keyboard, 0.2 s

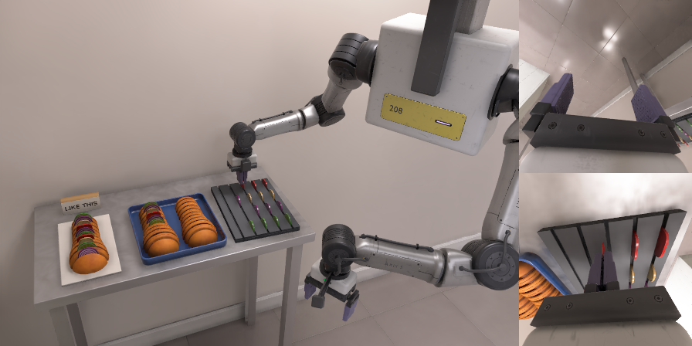R -34 854 1365, 0 100 -1, 92 0 38, 2. L 196 811 755, 0 100 0, -79 0 62, 94. Camera 917, 2 52 85, 100 -4 0

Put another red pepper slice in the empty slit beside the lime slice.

R> a27 r7 s30 q10 z2
